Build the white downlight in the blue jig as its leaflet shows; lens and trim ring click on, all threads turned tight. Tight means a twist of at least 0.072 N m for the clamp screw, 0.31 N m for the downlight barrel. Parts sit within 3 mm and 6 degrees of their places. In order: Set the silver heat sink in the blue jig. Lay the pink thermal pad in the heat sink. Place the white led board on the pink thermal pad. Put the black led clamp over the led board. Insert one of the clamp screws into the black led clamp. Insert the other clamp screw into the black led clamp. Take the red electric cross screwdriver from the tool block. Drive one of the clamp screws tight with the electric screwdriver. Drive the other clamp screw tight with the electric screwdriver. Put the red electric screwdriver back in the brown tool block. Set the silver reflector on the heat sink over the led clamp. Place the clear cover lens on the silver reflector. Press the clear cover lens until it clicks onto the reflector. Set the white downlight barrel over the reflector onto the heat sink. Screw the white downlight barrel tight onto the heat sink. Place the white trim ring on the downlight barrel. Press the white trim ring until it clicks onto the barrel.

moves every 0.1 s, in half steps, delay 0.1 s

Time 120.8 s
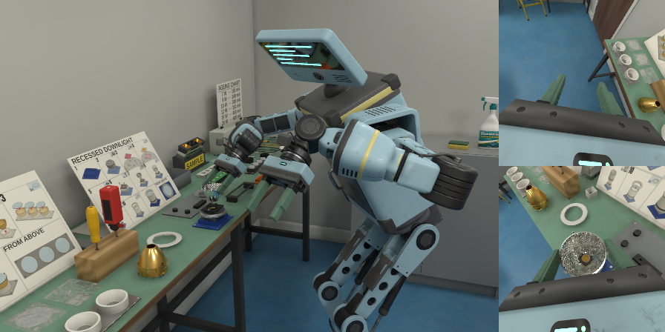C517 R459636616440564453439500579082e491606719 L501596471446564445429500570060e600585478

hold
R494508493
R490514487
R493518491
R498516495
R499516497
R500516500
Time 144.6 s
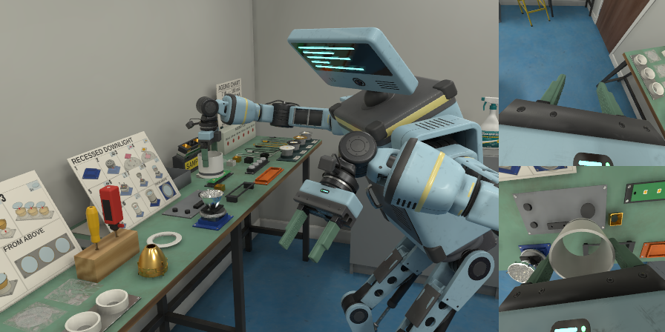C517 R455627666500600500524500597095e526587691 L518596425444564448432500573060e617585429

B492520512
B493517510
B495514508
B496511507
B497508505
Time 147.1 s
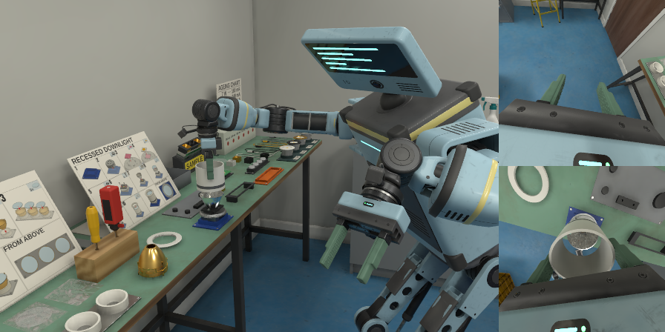C517 R459622615500600500487500599095e518586661 L532596409447564445428500569060e631585418

hold
hold
R501512503
R501528503
R499536502
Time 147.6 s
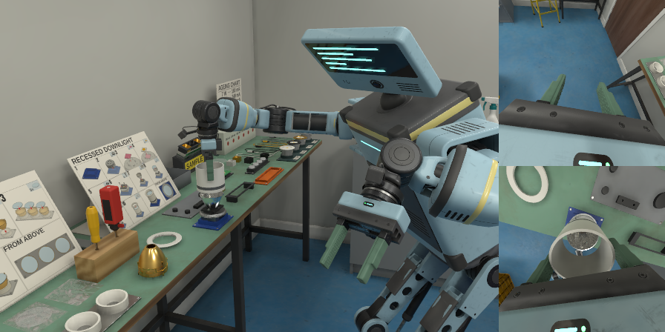C517 R459624615500600500487500599095e518586661 L532596409447564445428500569060e631585418

R499538502
R500550500
R500564500
R500560500
R500548500
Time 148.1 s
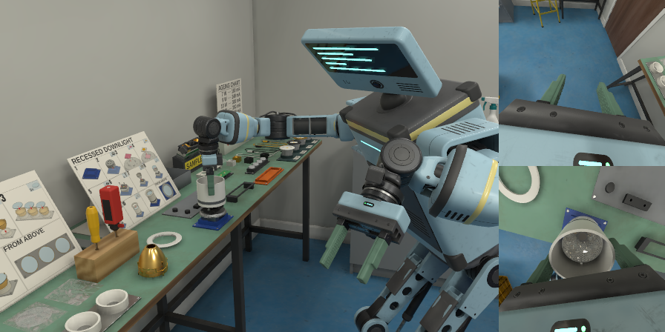C517 R459638616500600500487500599095e519592662 L532596409447564445428500569060e631585418

R501534498
R501524498
hold
R501504498
hold
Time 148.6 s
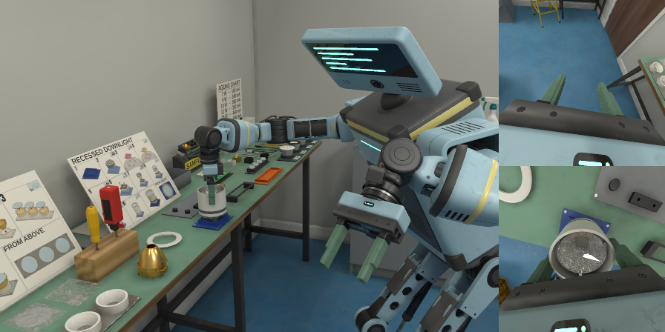C517 R459644616500600500487500599095e520596662 L532596409447564445428500569060e631585418

hold
R500500500500500500500
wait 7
R500500500500542500500
R498502499500586500500
R499502497498604499500
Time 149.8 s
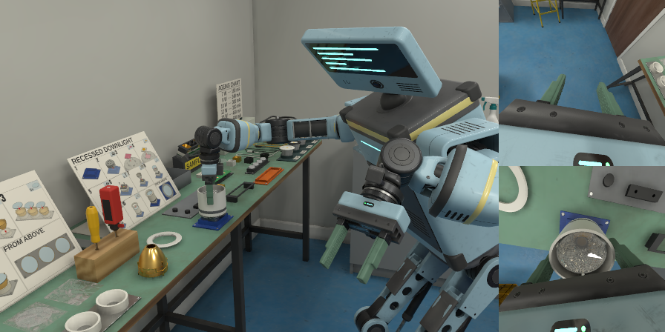C517 R459644616499600500508500600095e520596663 L532596409447564445428500569060e631585418

R499502497498604499500
R499502497498604499500e499502497
R499502497498606499500
R499502497498606499500
R497502497498606499500
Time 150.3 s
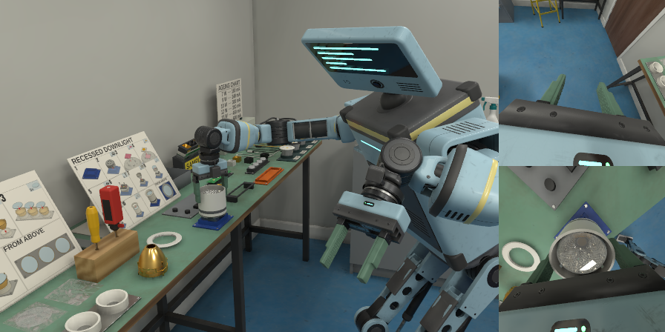C517 R459644616500600501587500549095e520598662 L532596409447564445428500569060e631585418

R497502497497604501500
R497502497497606501500e502506501
R498502495497604501500
R495502496497604503500
R495502496497604503500
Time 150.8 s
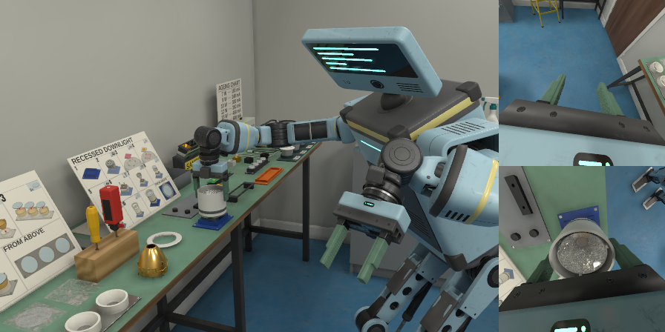C517 R460645616501600501590500456095e520600661 L532596409447564445428500569060e631585418

R495502496497604503500e500506500
R495502496499606502500
R495502496499606502500
R495502496498606504500
R494502498498604504500
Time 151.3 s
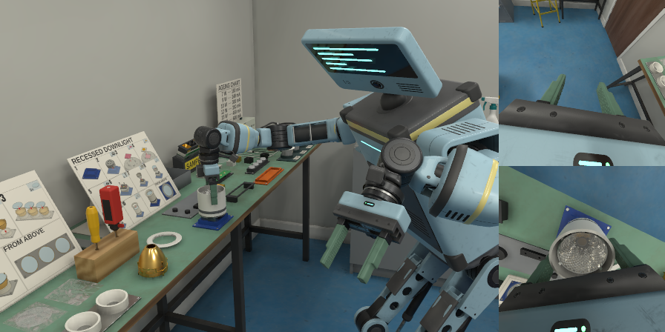C517 R460645616501600501514501401095e520602660 L532596409447564445428500569060e631585418

R494502498498606504500e503506499
R494502498498606504500
R494502498498606504500
R496502498498606504500
R496502500498606504500e502510501
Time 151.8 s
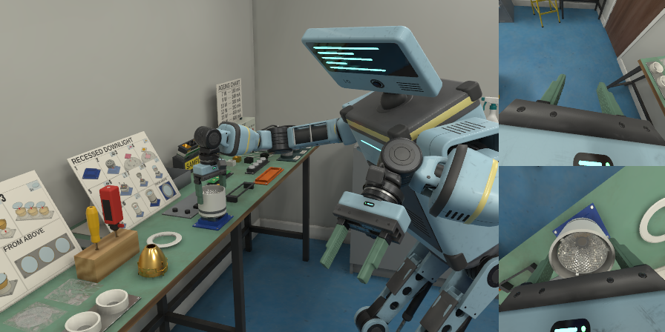C517 R460645616501600501426501433095e520605659 L532596409447564445428500569060e632585418

R496502500499604502500
R496502498499606502500
R496502498499598502500
R496502498499562502500
R496502498499524502511
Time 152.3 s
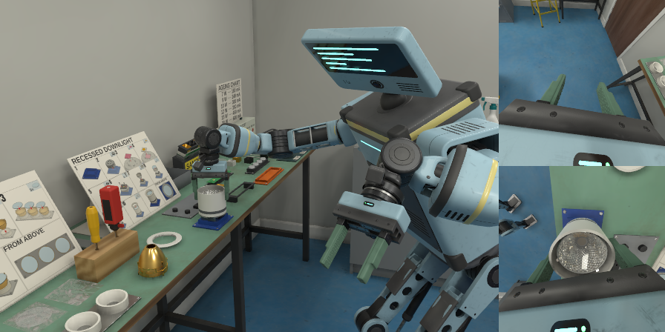C517 R459645616501600500402501518095e520608658 L532596409447564445428500569060e631585418

hold
R497502501501492503500
R499500502502452501500e500488506
R502500501500410500500
R502500501500392500500
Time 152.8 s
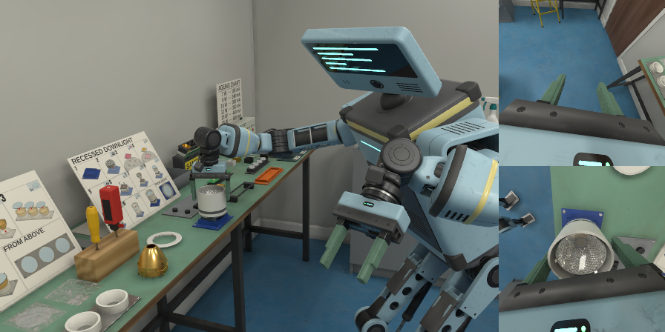C517 R459645616500600500400500499106e520607658 L532596409447564445428500569060e631585418

R500500500500388500500
R498500499500388500500
R500500500500388500500e499482508
R500500500502386501500
R500498500502388501500
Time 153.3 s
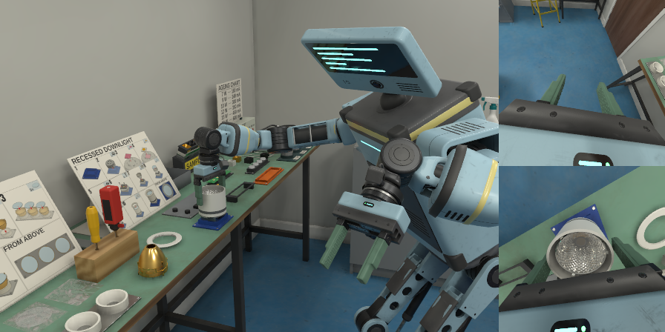C517 R459645616500600500450500414106e520604660 L532596409447564445428500569060e631585418

R500500500500388500500
R500500500500386500500
R499500502500386500500
R500500500502388501500
R500500500502388501500e498486504
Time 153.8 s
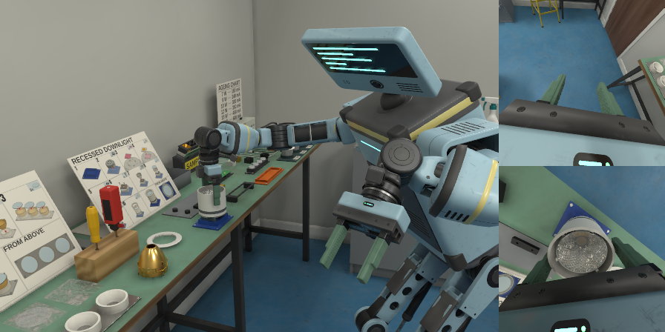C517 R459645616500600500550500413106e520602661 L532596409447564445428500569060e631585418

R501500498500388500500
R500500500501386498500
R500502500502388501500
R500500500500388500500
R500498500500388500500e500488504
